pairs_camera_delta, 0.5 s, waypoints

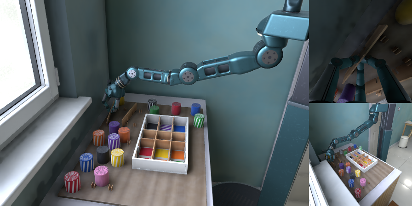R -224 38 1338, -24 86 45, 97 21 12, 0, tips 0 -11 151, 6 3 152, -5 3 151. Base. Camera 707, 3 -89 -46

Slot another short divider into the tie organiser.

position x=+1 y=-34 z=-18 grip=+35 thumb thumb_x=+0 thumb_y=+27 thumb_z=-18 index index_x=-33 index_y=-19 index_z=-32 middle middle_x=+31 middle_y=-19 middle_z=-31 | base forward=+0 left=+0 turn_left=+0.0
